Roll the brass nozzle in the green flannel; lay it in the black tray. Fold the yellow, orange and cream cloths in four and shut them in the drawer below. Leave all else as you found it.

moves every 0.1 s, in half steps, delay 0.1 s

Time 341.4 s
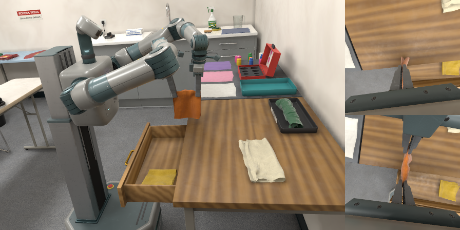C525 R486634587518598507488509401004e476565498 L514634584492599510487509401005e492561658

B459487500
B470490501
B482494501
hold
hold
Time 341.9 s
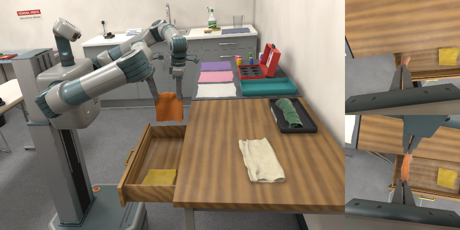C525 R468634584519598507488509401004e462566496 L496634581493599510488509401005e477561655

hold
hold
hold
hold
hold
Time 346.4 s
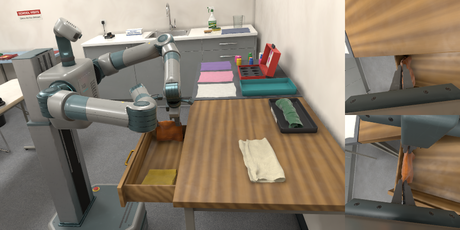C525 R464675590520587545489548413004e461610474 L492675586503588548489548413005e483579628

R492534454510502499500 L492534454508502498500
R491532456508500498500 L492534454508500498500
R490532457507500500500 L493532457508500498500
R494532459507500500500 L493530461508500498500
R493532461507500500500 L493530461e487534439
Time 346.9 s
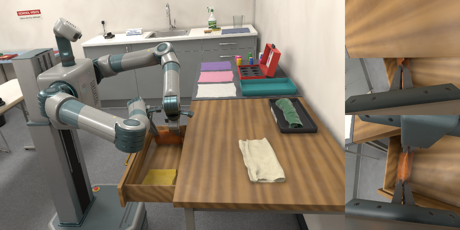C525 R463682580520584551490554416004e453618462 L491682577504584554489554416005e482586616

R493532461505500499500e453522449 L493532461505500499500e484534440
R493534461505500499500e454516452 L493534461505500499500
R493534461505500499500 L492534463505500499500
R493532464505500499500 L493532464
R493528468 L493526468504502498500
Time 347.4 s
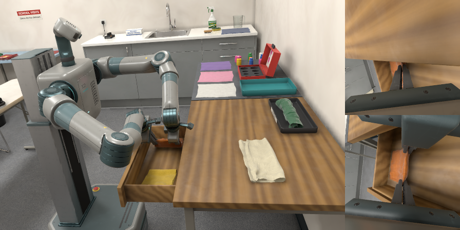C525 R461691570521581555490558419004e440624449 L490691567504581558490558419005e478595600

R495524474503500499500 L495524474
R495518481 L495518481503500499500
R496512486503500499500 L496512486
hold
hold
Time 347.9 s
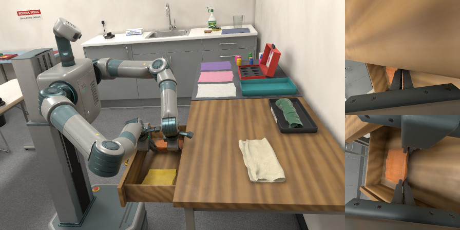C525 R461696565521579557490560421004e435626444 L489696561505580560490560421005e476600595

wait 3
L499498502
L501498503
L500498504
hold
hold
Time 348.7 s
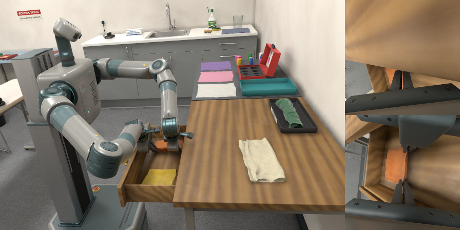C525 R461696565521579558490560421004e434626444 L489696561505580560490560421005e476600595

L499498502
hold
R499498502500500500510 L499498502500500500510
R497498501500500500504 L497498501500500500504
R497496501500500500506 L497496501
R497496498 L498494499500500500504
R498494496500500500509 L498492496500500500515
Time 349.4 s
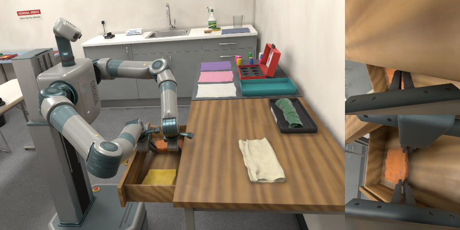C525 R461696564521579558490560421015e434626444 L489696561505580560490560421008e476600595

R498494496 L499492495
R497492494 L497492494
R495492488 L495492488
R495492481500500500504 L495494481501500498504
R494492471 L494494471
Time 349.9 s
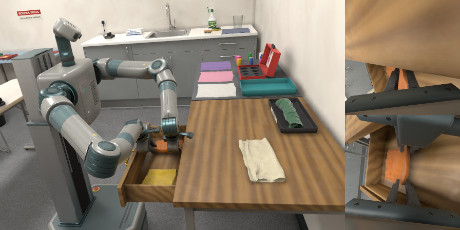C525 R460694562521579558490560421026e432624441 L489694559505580560490560421026e475600592

R493492464 L493494464
R493492461 L493492461e477510461
R494492462498500499504 L492492463500500500504e475506460
R495492469 L493490468e479506472
R495490476498500499504 L495486476497500501504e488504481
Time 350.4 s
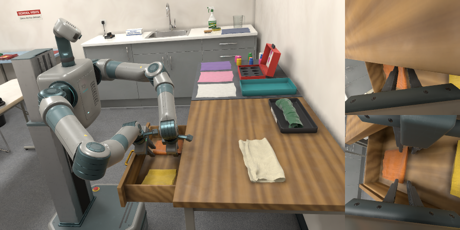C525 R459693555521579558490561421030e426621436 L488693551505579561490561421030e471602586

R495484488497500501500 L496484486e494498494
R499476495495500501504 L499474495493500500504e505484507
R499464497487500502500 L500464500487500502500e515468522
R500454500483500502504 L500454500482500503504
R501444498478502501500 L502444497479500504500
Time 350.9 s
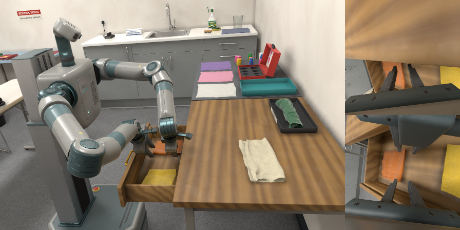C525 R459688551521582554490557418042e426614435 L488688548504583556490556418042e472596588

R502440497476502502504e549430531 L502438497476498505504
R501436494473500503500 L503434495474498505500
R503434495473500503504 L503434495474498505504
R503438495473500503500 L503438495475500506500
R506442494475500504505 L506442494475500506505e515466553
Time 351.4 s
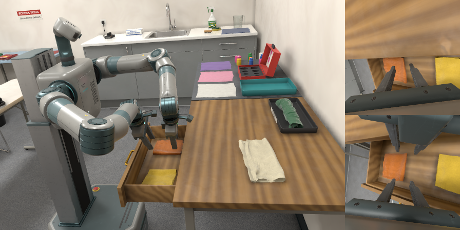C525 R460676550520590539489542410050e435601441 L489676546501591541489541410050e477587599

R511446497476500502500 L511446497477500507500e513470549
R518448501476500502505 L518448501478498506505
R531448506476500502500 L528448507478498506500
R541448513477500503505e540432563 L539448513478498506505
R551448516478500501500 L545450517478500506500
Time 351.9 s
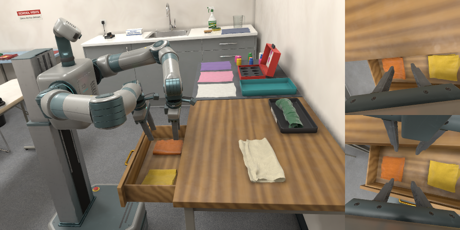C525 R464663549519596519488522403065e446582455 L493662546497597523488522403065e480579614

R554450518478500501505 L549452519478500506505
R552456519478500501500 L546456520481500505500
R547462518481502501505 L543460518484500504505
R538472515487500499500 L533470515486500504500
R526478511491500499500 L522478510
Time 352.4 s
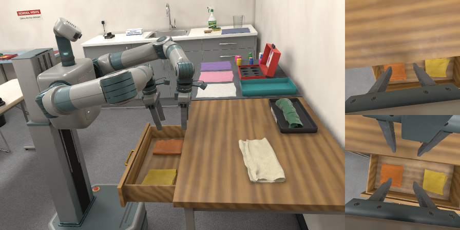C525 R475654553517598505488507401075e452573467 L503654550493599509487508401075e483578625

R513488505 L510490506495500501500
hold
hold
R499498502
hold
hold
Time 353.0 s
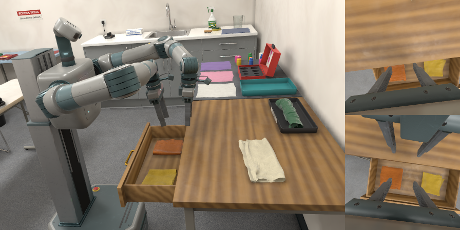C525 R479651554517598501488503401075e453571471 L506651551492600504487503401075e483578628

B504497500
B512492500
B520486500
B528480499
B535475499
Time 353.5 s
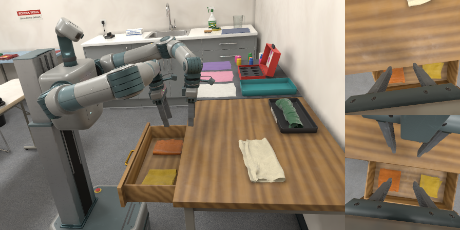C525 R486651548518598501487503401075e461571464 L513651545492600504487503401075e490578621

B541471500
B545468500
L497496501 B548466499
B551464499
B552463499
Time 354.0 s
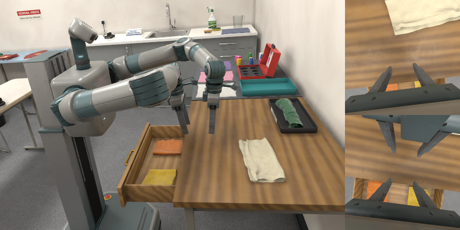C525 R509651526518598501487503401075e483571443 L536651523492600504487503401075e513578600

B552464499
B550465499
B547467500
B543470500
B538473499
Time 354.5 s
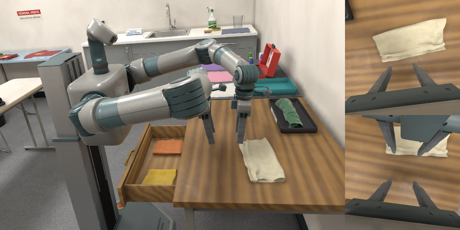C525 R531651506517598501487504401075e503571425 L558651502492600505487503401075e534578582

B532478499
B524483500
B516488500
B508494500
hold
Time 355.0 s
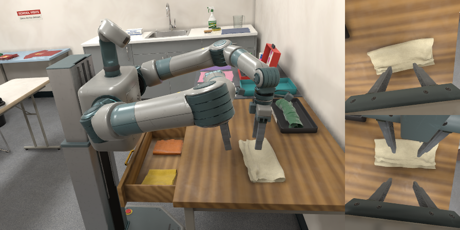C525 R544651494517598501487504401075e518570411 L571651490492600505487503401075e549577569

hold
hold
hold
hold
R504500500 L504500500
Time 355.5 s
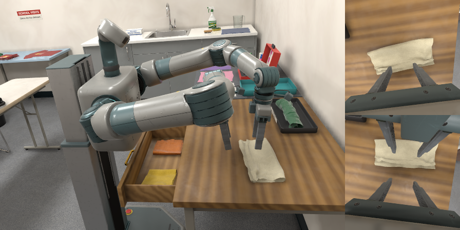C525 R544651494518598501487503401075e518571411 L571651491492600504487503401075e548578568

R512502500498498499503 L511502502498498499503
R524508498498496499500 L522506501498496499500
R537514496497496501500 L531512502497494501500
R547518495497494501500 L541518501497494501500
R552520494497494501500 L546520501497494501500
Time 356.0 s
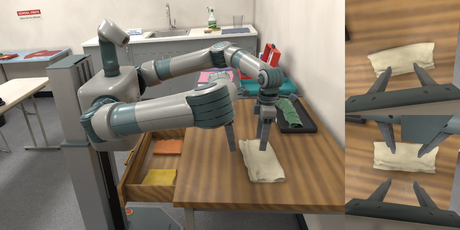C525 R549653493517598500489502401078e518572412 L575653491491600503489502401078e549580568

R551522493498494499500 L546522501497494501500
R548524493498496499500 L542524499498494499503
R541524494498496499503 L533524499498494499500
R532524498 L523526500e500522484
R520526498498498499500 L513526501498498499500e501518491
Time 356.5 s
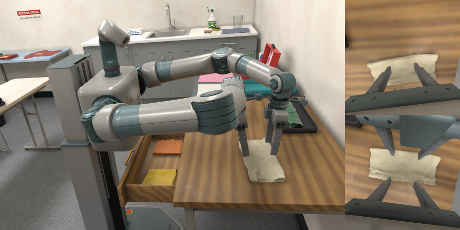C525 R561659492517599500493501400081e521578413 L585659490490600501494501400081e550586564

R513528501 L508528502e501518494
R507530500 L503532502
R504532500 L502534501
R504530500 L500532500
R502528501e506514506 L500528500
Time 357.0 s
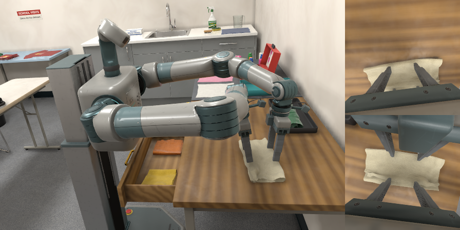C525 R563666492517599499494500400081e523582414 L587666490491600501494500400081e550590563

R499524502 L499524502
R499520502 L498520503
R499514502500500500497 L498514503500500500497
R499510502 L499510502
hold
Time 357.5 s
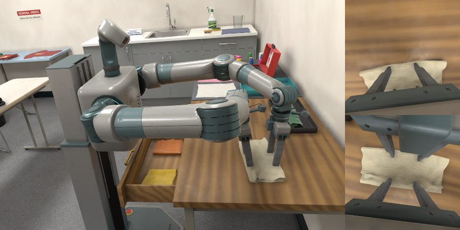C525 R563670492517598499494500400078e524584415 L587671490491600501494500400078e550593563

hold
hold
R497508501500500500495 L499506502500500500496
hold
L499506502500500500497
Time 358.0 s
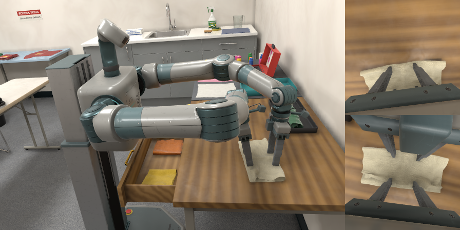C525 R563670492518598499494500400074e524584415 L587671490491600500494500400075e550593563

hold
R497508501500500500493 L497506501500500500495
hold
hold
hold
R497510501501500503493 L499506502500500500493
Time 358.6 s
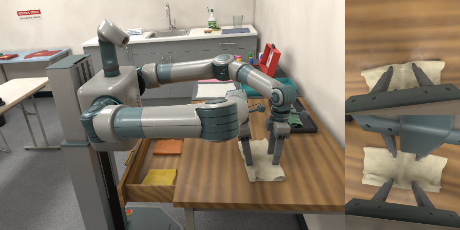C525 R563670492518598499494500400067e524584415 L587671490492600500494500400067e550593563

hold
hold
hold
R497508501500500500493 L499506502501500503493
hold
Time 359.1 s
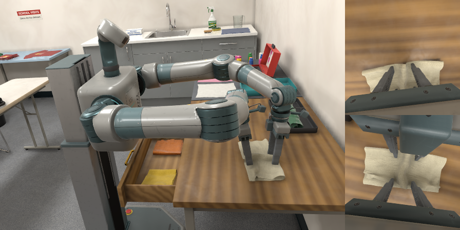C525 R563670492517598499494500400061e524584415 L587671490492600500494500400061e550593563

R500508500500500500497
L497506501500500500500
R498508499500500500495 L497506501500500500493
hold
R497508501
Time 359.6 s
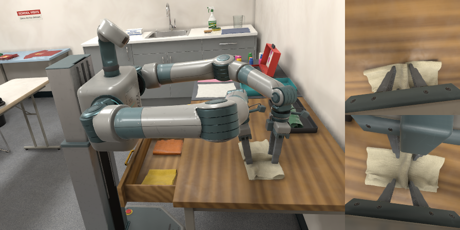C525 R563670492518598499494500400047e524584415 L587671490491600501494500400047e550593563

R497508501499500502497
R497508501499500502493 L498506503500500500493
hold
R498508499500500500497
hold
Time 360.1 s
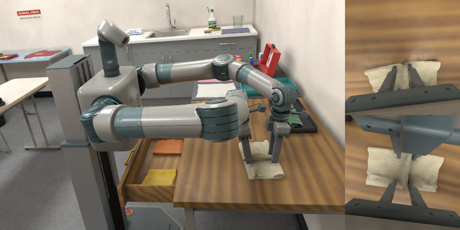C525 R563670492518598499493500400039e524584415 L587671490492600500494500400040e550593563

R498508499500500500495 L499506502500500500493
hold
R497510501499500502497
hold
R497508501499500502494 L499506502502500501493
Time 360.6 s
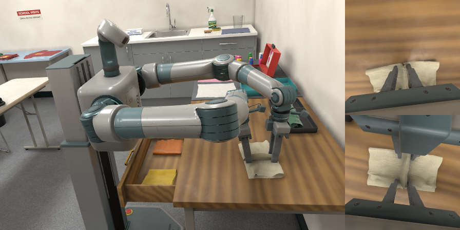C525 R563670492518598499493500400032e524584415 L587671490492600500494500400034e550593563

hold
hold
R498508499500500500500
R498508499500500500493 L499506502500500500493
hold
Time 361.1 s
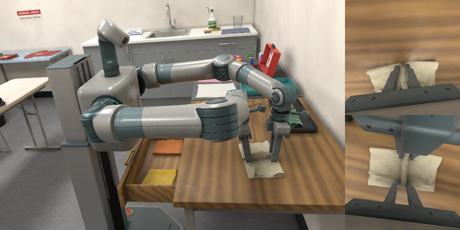C525 R563670492518598499493500400021e524584415 L587671490492600501494500400021e550593563

R498510499500500500497
hold
R498510499499500502493 L498506503499500502493
hold
hold
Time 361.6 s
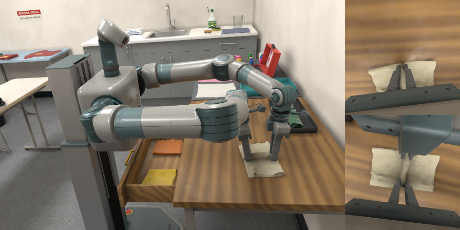C525 R563670492518598499493500400015e524585415 L587671490492600501494500400014e550593563

hold
R498510499500500500493 L499506502502500501494
hold
hold
L499506502500500500500
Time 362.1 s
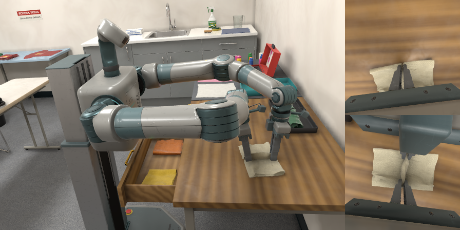C525 R563670492518598499493501400008e524585415 L587671490491600501494500400007e550594563

L499506502500500500495
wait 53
R497508501
R498506499 L499504502
R498504499 L499502502
R498502499 L499500502
R498498499 L499496502
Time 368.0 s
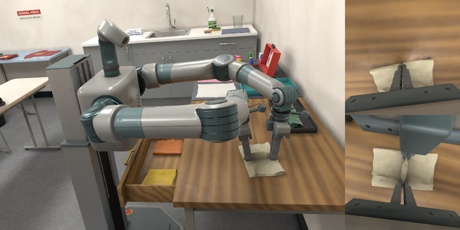C525 R563670492518598499493501400008e523585415 L587671490491600501494500400004e550594563

R498492499 L499492502
R497486501 L499486502
R497480501500500500495 L497478501e497484494
R496472502500502500500 L497470501500502500500e495480493
R496466502500504500500 L497464501500504500500e495482493
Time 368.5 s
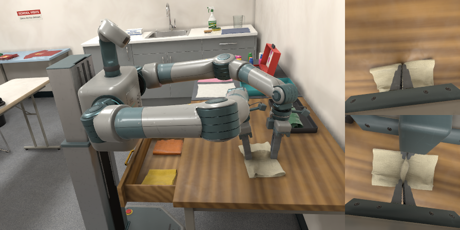C525 R563667492517598499493501400005e523583414 L587667490491600501494500400004e550590563

R496460502500506500500 L497460501500506500500
R498456503 L496456500500506500500
R498452503500504500500 L496452500500506500500
R495450504500504500500 L496450500500506500500
R496450502498506499500 L496448500500506500500
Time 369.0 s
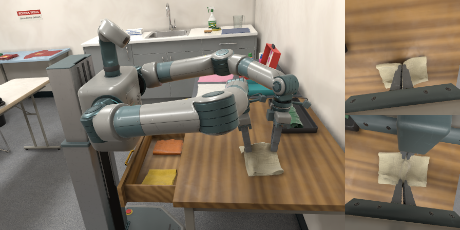C525 R563659492517599499490501401005e522579414 L587659490491600501490500400004e549587562

R494450503 L495448501
R495448504 L495446501498504499500
R495444504499502502500e493466508 L495444501e493472496
R495442504 L495440501e491468495
R494440503497500501500 L493440500e491472492
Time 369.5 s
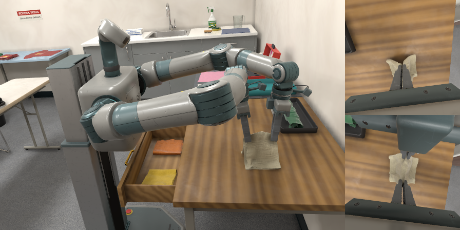C525 R562646492517599498487500401005e520570416 L586646490491600501487500401004e548579562

R494448503 L493448500497500501500e494478494
R492456502 L490458501
R486470504497500501500 L487470502
R480480502 L478480501497500501500
R468486502496500500500 L468486502
